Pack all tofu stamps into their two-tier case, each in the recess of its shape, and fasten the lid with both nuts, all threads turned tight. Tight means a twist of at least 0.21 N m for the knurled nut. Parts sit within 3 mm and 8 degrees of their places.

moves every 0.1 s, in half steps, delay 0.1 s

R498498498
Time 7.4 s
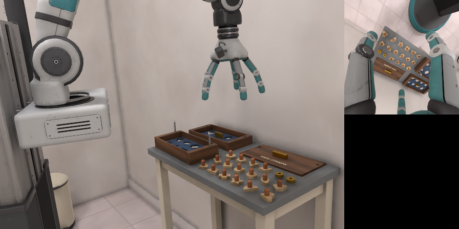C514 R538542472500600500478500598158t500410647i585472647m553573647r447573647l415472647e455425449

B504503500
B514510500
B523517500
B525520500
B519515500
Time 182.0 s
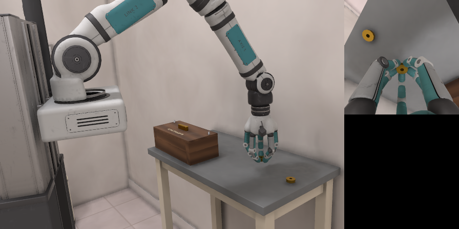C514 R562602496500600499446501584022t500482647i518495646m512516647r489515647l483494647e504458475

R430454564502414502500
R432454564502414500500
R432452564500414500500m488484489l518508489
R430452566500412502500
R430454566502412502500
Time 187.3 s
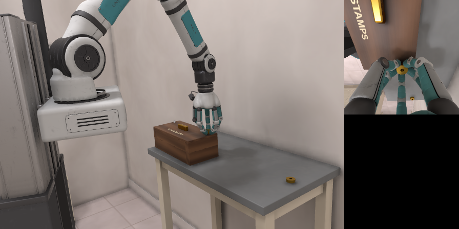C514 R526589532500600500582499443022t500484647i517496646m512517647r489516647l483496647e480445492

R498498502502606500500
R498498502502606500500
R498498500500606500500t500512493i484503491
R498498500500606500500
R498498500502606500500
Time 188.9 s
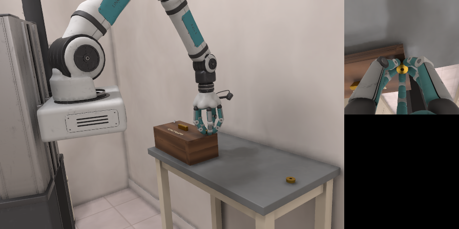C514 R526589532500600500443500418025t500481647i520493647m514517648r490517647l482495647e481445492

R499498496t500499499i501500499m500502499l499500499
R499498496500504500500t500495499i505499499m503505499r496504499l495499499
R498498498500506500500t500491500i509498500m503506500r495505501l491497500
R498496498500478500500t500491499i507498500m502504500r495504500l492497500
R498496498500432498500t500496500i503499501m500501500l496498501
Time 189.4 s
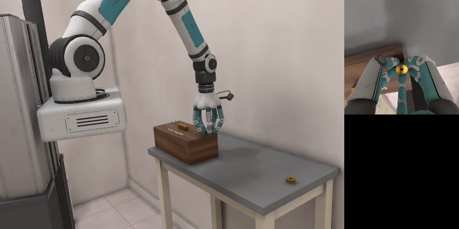C514 R526589532499600500441500419037t500474647i525492646m516522647r486521646l476493646e481445491

R498498498500404498500
R498498498500398500500t500502501
R500498498500396500500t500501500i499500500
R500498498500396500500t500501500
R498498498500396500500
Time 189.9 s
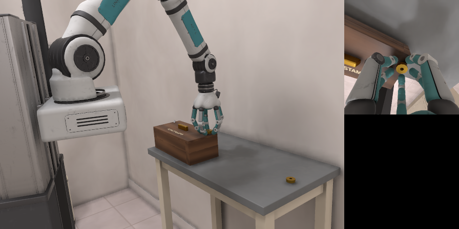C514 R526589532500600500526500403039t500472647i526492647m516522647r484522646l474492647e481445491

R498498498500396500500
R498498498500398500500
R498498498500398500500
R498498498500396500500
R498498498500396500500
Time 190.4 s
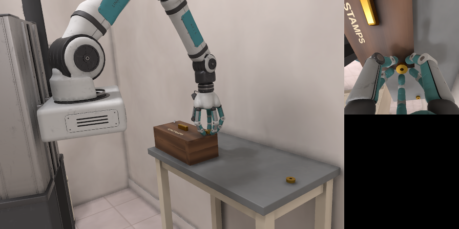C514 R526589532500600500594500467039t500473647i526492647m516522647r484522646l474492647e481445491

R498498498500396500500
R498498498500396500500
R500498498500396500500
R500498498500396500500
R498498498500396500500
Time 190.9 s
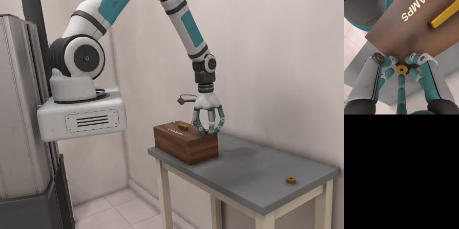C514 R526589532500600500580500560039t500473647i526492647m516522647r484522646l474492647e481445491

R498498498500398500500
R498498500500398500500
R498498500500396500500
R498498498500396500500
R498498498500396500500
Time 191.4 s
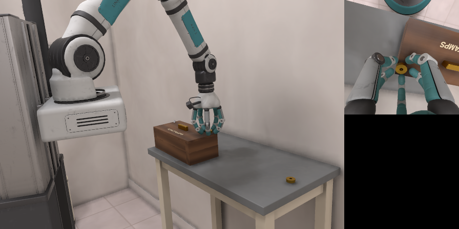C514 R526589532500600500495500600039t500473647i526492647m516522647r484522646l474492647e481445491

R498498498500396500500
R498498498500396500500
R498498498500396500500
R498498498500396498500
R498498498500396498500
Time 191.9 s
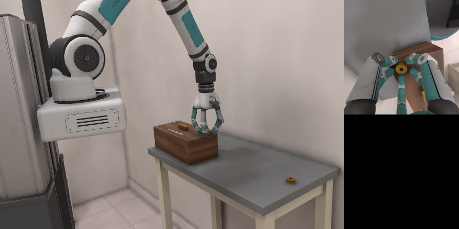C514 R526589532500600500414500552039t500473647i526492647m516522647r484522646l474492647e481445491

R498496498500398500500
R498498498500398500500
R498498498500396500500
R498498498500420500500
R498498498500456500500
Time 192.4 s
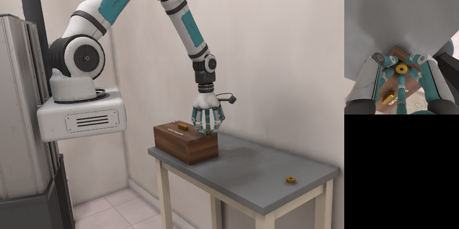C514 R526589532500600500408500460039t500473647i526492647m516522647r484522646l474492647e481445492

R498498498500484500500
hold
R500498498502500500500
hold
R499498496500500500500
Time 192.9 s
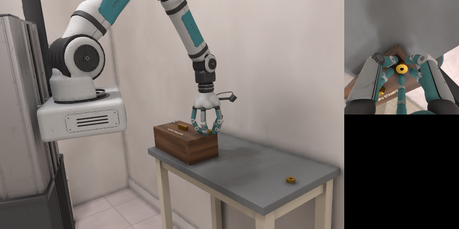C514 R526589532500600500414500449039t500473647i526492647m516522647r484522646l474492647e481445491

hold
Rl501500500
Rt500504500i496501500m498497500r502498500l504501500
R498498500500502500500t500505500i495501500m497496500r502497500l505502500
Rt500505500i495501500m497496500l505502500
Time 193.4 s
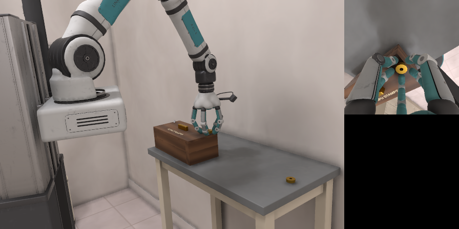C514 R526589532500600500414500449035t500476647i524492647m515520647r485521646l477492647e481445491

R498498498500502500500t500505500i495502500m497496500r502497500l506502500
R498498498500504500500t500504500i495502500m497496500r502497501
Rr502497501
R498498498500508500500t500500499i500500499r503496500
R498498498500516500500t500504498i493502496m496495497r503496497l507502496
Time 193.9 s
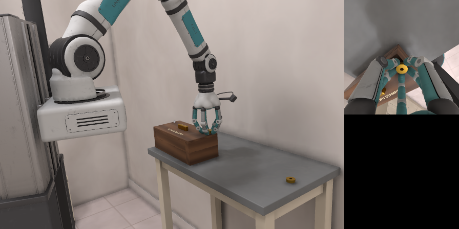C514 R526589532500600500412500453025t500480647i520493647m512517647r488517647l481494648e481445491

R498498498500534498500t500508496i488504494m493491494r505492494l513503493
R498498498500556498500t500509496i487505493m492490493r506492494l514503492
R498496498502576500500t500507497i490504495m493492495r504495496l512502494
R498496498502592500500i489503495m493492495r504495497l512502494
R498496498500602500500t500508496i488503494m492491494r505493496l514502493
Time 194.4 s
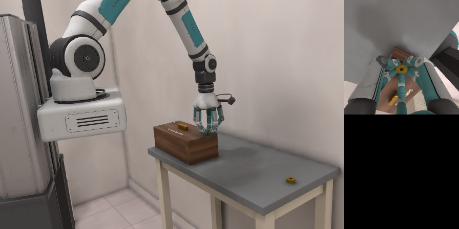C514 R526589532500600500400500509022t500481646i519494646m511515646r489515645l482495646e481445491

R496496497500604500500t500509496i486504493m491489493r506492495l516503492
R496496497500604500500t500510495i486504492m491489492r507491494l516503491
R498496498500602500500r507492494
R498496498500602500500l517503491
R498496498500604500500
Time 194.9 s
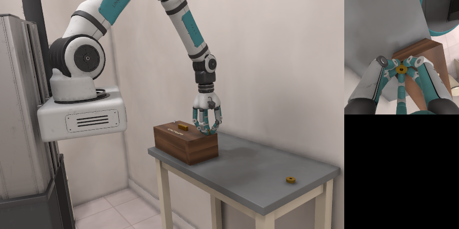C514 R526589532500600500451500587021t500481646i518494646m511515646r489515645l482495647e481445491

R498496498500604500500
R496496497502604500500
R496496497502604500500
R498496498500604500500
R498496498500602500500i486503493r507492495l517501491
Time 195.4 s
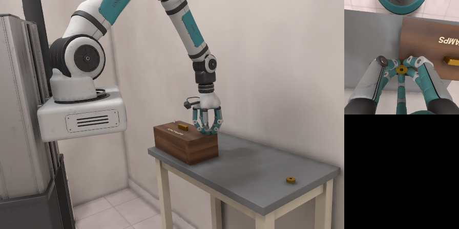C514 R526590532500600500545500589021t500482646i518495646m511515646r489515645l482495647e481445491

R496496497500602500500
R496496497500604500500
R498496498500604500500
R498496498502604500500
R498496498502604500500
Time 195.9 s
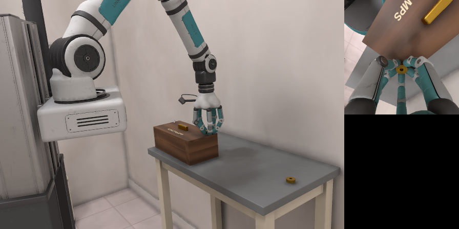C514 R526590532500600500599500514022t500482646i518495646m511515646r489515645l482495647e481445491

R498496498500602500500
R498496498500602500500
R496496499500604498500
R496496497500604498500
R498496498500602500500
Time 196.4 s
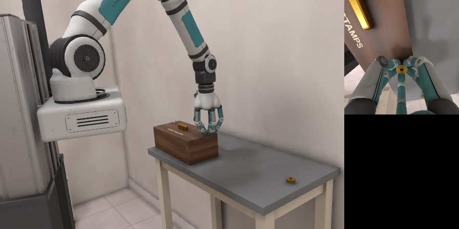C514 R526590532500600500567500426022t500482646i519495646m511516646r489515645l482495646e481445491

R498496498500602500500
R498496498500604500500i485502492m490489492r506493495l517501491
R498496498500604500500
R498498498500604500500
R498498498500602500500
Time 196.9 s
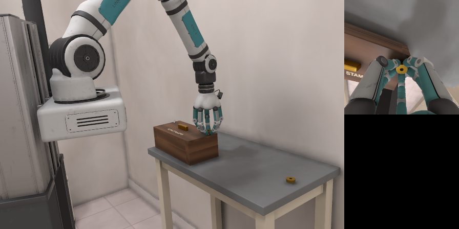C514 R526590532500600500477500403021t500482646i518494646m511515646r489515645l482495646e481445492

R498496498500576500500
R498496498500536500500
Rt500508496i488501494m491491494r505496497l515500493
Rt500507496i490501495m493493495r504498498l513500494
hold
Rl514500493
Rt500505498i493501497m495495497r502498499l510500496
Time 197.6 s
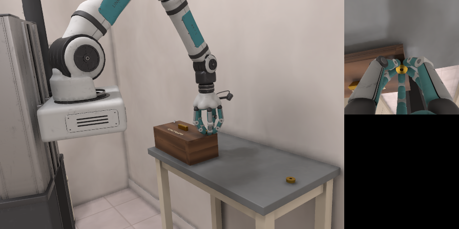C514 R526590532500600500445500416022t500481646i519494646m511516646r489516645l482495647e481445492

R496498497500502500500t500501500i498500499m498498499r501499500l503500499
R496498497500504500500t500499500i501500500m500501500r500501500l499500500
R498498498500506500500m500501500r500501500
R498498498500506500500m500501500r499501500l499500500
R498498498500504500500t500499500i501500500r499501500l499499500
R498498498500504500500t500497500i503499500m502503500r498503500l497498500
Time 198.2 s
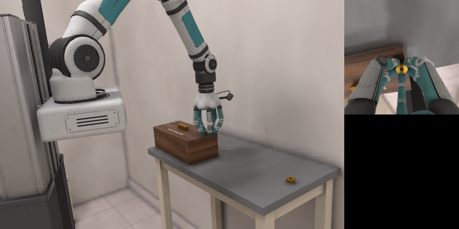C514 R526590532500600500442500419025t500480646i520494647m512517647r488517646l480495647e481445492

R498498498500506500500t500493499i506498499m504506499r496505500l494497499
R498498498500496498500t500494500i505498500
R498498498500456498500m502503500r498503501
R498498498500416500500
R498498498500400500500
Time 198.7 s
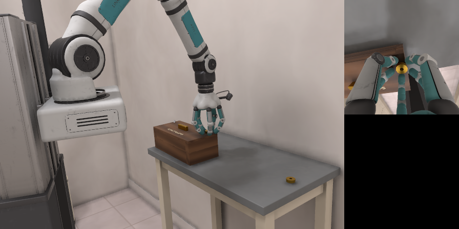C514 R526590532500600500459500409038t500473646i526492646m516522646r484522646l474492646e481445492

R498498498502396500500
R498496498500396500500
R500496498500396500500
R498498498500396500500r499500500
R499500496500396500500
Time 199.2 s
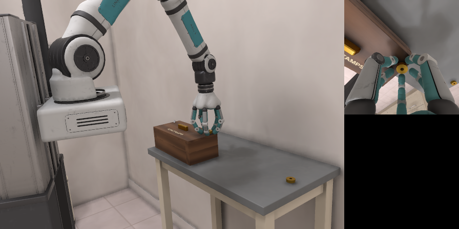C514 R526589532500600500553500415038t500473646i526491647m516522646r484522647l474492646e481445491

R498498498500396500500
R498498498500398500500
R498498498500398500500
R498498498500396500500
R500498498500396500500
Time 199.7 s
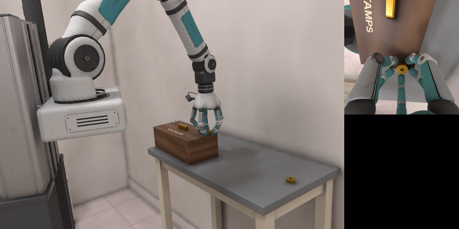C514 R526590532500600500600500496039t500473646i526491647m516522646r484522647l474492646e481445491

R500498498500396500500
R498498498500396500500
R498498498500396500500
R498498498500398500500
R498498498500398500500
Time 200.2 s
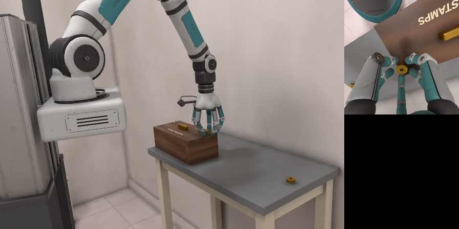C514 R526590532500600500559500581039t500473646i526491647m516522646r484522647l474492646e481445491

R498498498500396500500
R498498498500396500500
R498498498500396500500
R498498498500396500500
R498498498500396498500
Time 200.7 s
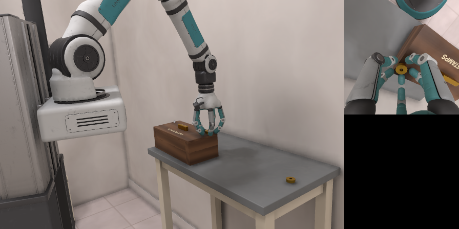C514 R526590532500600500467500594039t500473646i526491647m516522646r484522647l474492646e481445491

R498498500500396498500
R498496500500398500500
R498496498500398500500
R499498496500396500500
R498498498500396500500
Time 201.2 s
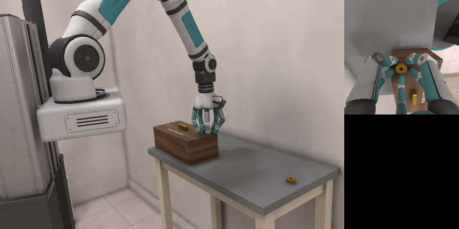C514 R526589532500600500403500525039t500473646i526491647m516522646r484522647l474492646e481445491

R498498498500396500500
R498498498500406500500
R498498498500438500500
R498498498502472500500
R498498498502490500500
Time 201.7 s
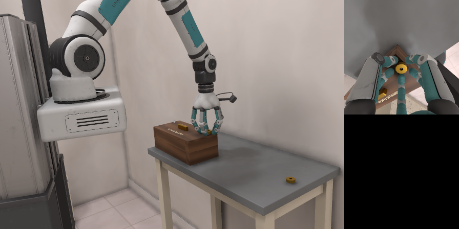C514 R526589532500600500413500451039t500473646i526491647m516522646r484522647l474492646e481445491

hold
hold
R500498498500502500500t500502500i498501500m499499500r502498500l501500500
R500498498500504500500t500504500i495502500m498496500r503496500l504501500
R498498498t500504500r503496500
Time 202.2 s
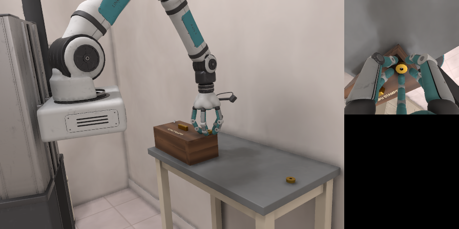C514 R526589532500600500414500450037t500474646i525492647m515522646r484521647l474492646e481445491

R498498498500502500500t500504500i495502500m497496500r503496500l504501500
R498498498500502498500t500504500i495501500m497496500r503496500l504501500
R498498498500504498500t500504500i496501500m497496500l504501500
R498498498500504500500t500503500l504501500
R498498498500504500500t500502499i496502498m498498498r503496498l502501499
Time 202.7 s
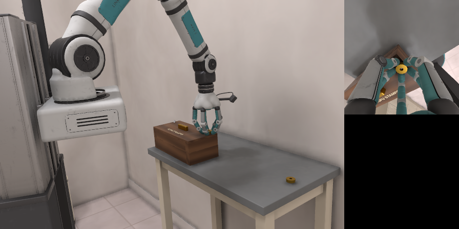C514 R526589532500600500412500452025t500479647i519493647m512516647r488516647l480493646e481445491

R498498498500510500500t500505497i491503495m495494496r506492495l506502496
R498498498500520500500t500507496i489504494m494492494r507490493l508503495
R498498498500542500500m495493495
R498496498500566500500l507502497
R498496498500586500500m496494496r506491495
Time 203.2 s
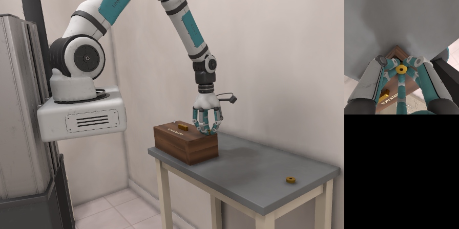C514 R526590532500600500403500475022t500480646i518493646m511515645r489515646l482494645e481445492

R498496498500600500500t500507496i489505494m495493496r507490494l508502496
R498496498500604500500t500508496i488506493m494492495r508489493l510502495
R498496498500606500500t500509495i486506492m493490494r508487492l511503494
R498496498500606500500
R498496498500606500500i487506492
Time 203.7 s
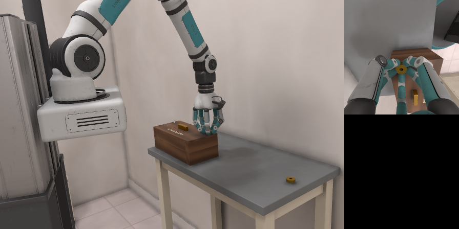C514 R526590532500600500423500564022t500480646i518494646m511515645r489515646l482494645e481445492

R498496498500606500500
R498496498500606500500
R498496498500606500500
R498496498500606500500
R499496496500606500500
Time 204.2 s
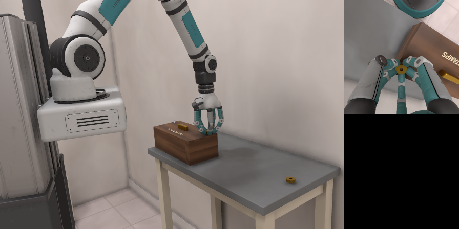C514 R526590532500600500511500599022t500481645i517494646m510515645r488515646l482494645e481445492

R499496496500606500500
R496496497500606500500
R496496497500606500500
R497496495500606500500
R497496495500606500500
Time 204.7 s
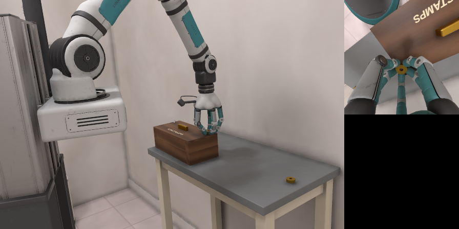C514 R526590532500600500590500544022t500481645i517494646m510515645r488516646l482494645e481445492

R496496497500606500500i487507492r509486491l511501494
R496496497500606500500
R496496497500606500500
R496496497500604500500
R496496497500604500500
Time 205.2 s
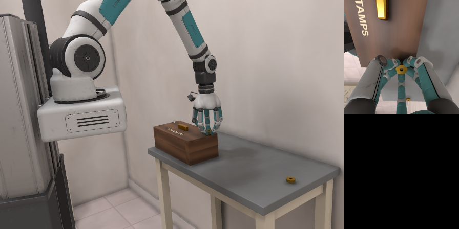C514 R527590532500600500586500449022t500481645i518494646m510515645r488516646l482494645e481445492

R496496497500606500500
R496496497500606500500
R496496497500606500500m494490494r508486491l510502495
R496496497500606500500
R496496497502606500500
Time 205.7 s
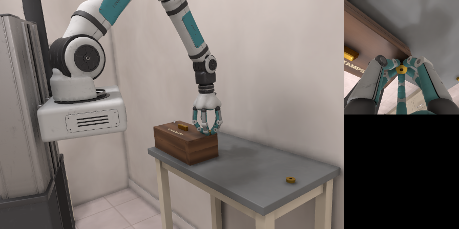C514 R526590532500600500505500400022t500481645i518494646m511515645r488515646l482494645e481445492

R496496497500604500500
R496496497500574500500
R498496500500532500500
hold
hold
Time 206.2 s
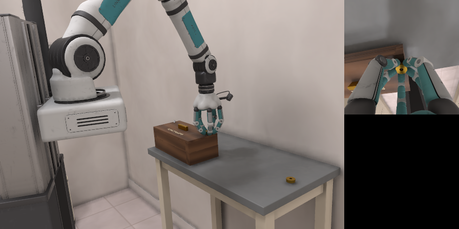C514 R526590532500600500444500417022t500480645i518494646m511515645r488515646l482494645e481445492

R498496498500502500500t500506497i491505495m496494496r506491495l506502497
R498496498500504500500t500501499i498501499m499498499r501498499l502500499
R498496498500504500500t500499500i501500500m500501500r500501500l499500500
R498496498500506500500m500501500
R498498498502506498500t500499500i501500500m501501500r499500500l499500500
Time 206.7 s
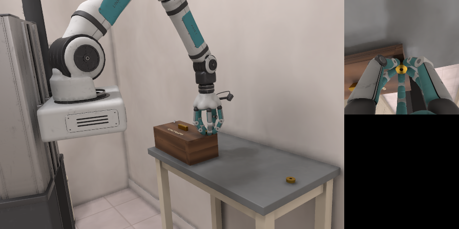C514 R526590532500600500442499419025t500479646i519493646m511516646r488516647l481494645e481445492

R498498498502504498500r499500500l499499500
R498498498500504500500t500496500i503499500m502503500r497502500l497498500
R498498500500498500500i504499499m502503500r497503499l497498500
R498498498500460500500l498499500
R498498498500420500500t500498500i504499500m502503500r498503500l497500500
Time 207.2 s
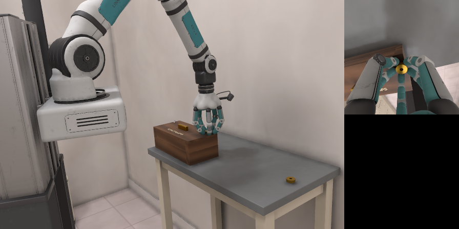C514 R526590532500600500443500418032t500475646i522492646m513518646r485518646l478492645e481445492

R498498498500400500500m502503501r499503501l497500501
R498498498500396500500t500498501
R498498498500396500500
R498498498500396500500m501501500
R498498498500396500500
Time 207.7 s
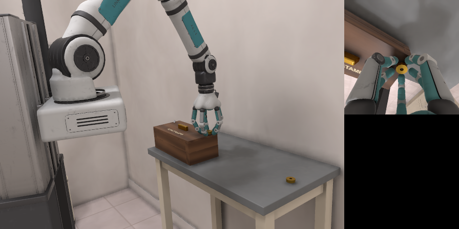C514 R526590532500600500533500405038t500473647i525492646m515521647r484521647l475492646e481445492

R498498498500396500500
R500498498500396500500l499500500
R500498498500398500500
R498498498500398500500
R498498498500396500500
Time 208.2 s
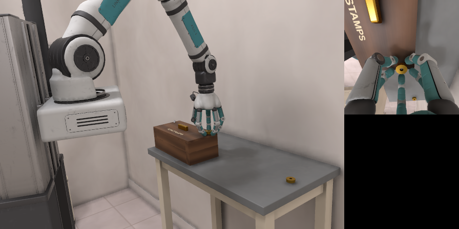C514 R527590532500600500596500474038t500473647i525492646m516522646r484522647l474492646e481445492

R498496498500396500500
R498498498500396500500
R498498498500396500500
R498498498500396500500
R498498498500396500500
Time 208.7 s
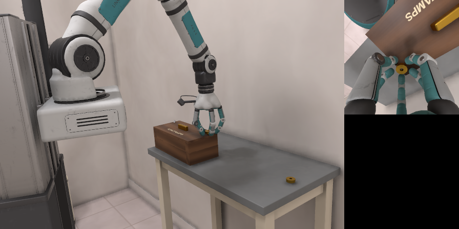C514 R526590532500600500576500566038t500473647i525492646m516522646r484522647l474492646e481445492

R498498498500396500500
R498498498500396500500
R498498498500396500500
R498498498500396500500
R498498498500398500500
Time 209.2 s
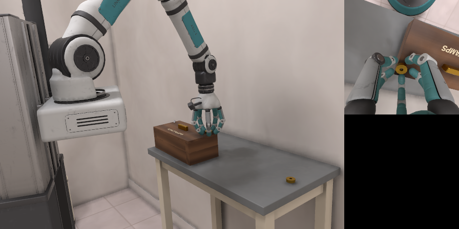C514 R526590532500600500488500599038t500473647i525492646m516522646r484522647l474492646e481445492

R498498498500398500500
R498498498500396500500
R500498498500396500500
R500498498500396500500
R498498498500396500500
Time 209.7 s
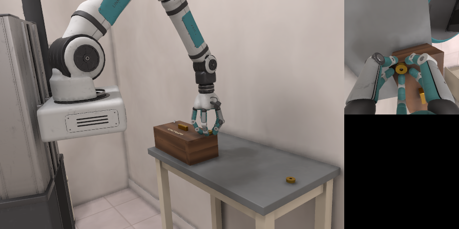C514 R527590532500600500411500546038t500473647i525492646m516522646r484522647l474492646e481445492

R498496498500396498500
R498496498502396500500
R498498498502402500500
R498500498500434500500
R498498498500470500500
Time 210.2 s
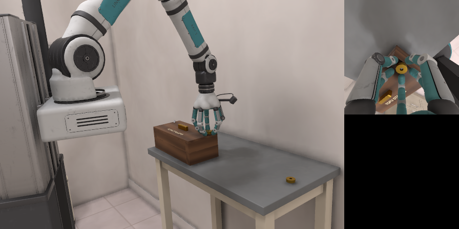C514 R527590532500600500410500456038t500473647i525492646m516522646r484522647l474492646e481445492

R498498498500490500500
hold
hold
hold
Rt500504500i498501500m498498500r502497500l503501500
R498496498500502500500t500505500i496501500m497496500r503496500l504501500
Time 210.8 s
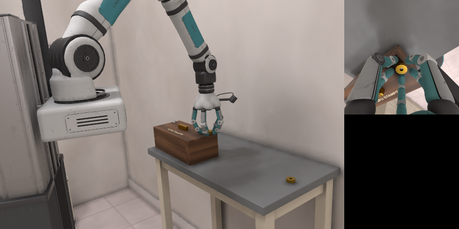C514 R526590532500600500414500449038t500473647i525492646m516522646r484521647l474492646e481445492

R498496498500504500500t500505500r503496500
Rt500505500i496501500m497496500r503496500l504501500
R498498498500502500500t500504500i496502500m497496500r503496500l504501500
R498498498500504500500t500503500i496502500l504501500
R498498498500512500500t500503499i498501499m498497499r502497498l503501499
